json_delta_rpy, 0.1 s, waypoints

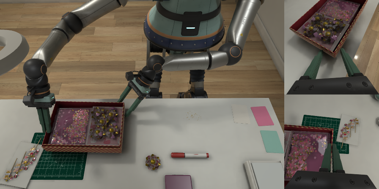R 539 -554 71, 55 -3 -83, -2 -100 3, 4. L 431 -283 37, 41 -58 -71, -82 -58 0, 56. Camera 835 -185 731, -56 -2 -83, -1 100 -2

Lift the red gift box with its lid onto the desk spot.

{"right": {"position": {"x": -12.0, "y": 10.2, "z": 36.7}, "rotation": {"roll": 1.6, "pitch": 0.6, "yaw": 1.3}, "grip": 0.00}, "left": {"position": {"x": -10.0, "y": -9.9, "z": 47.9}, "rotation": {"roll": -1.2, "pitch": -0.7, "yaw": -0.7}, "grip": 0.64}}
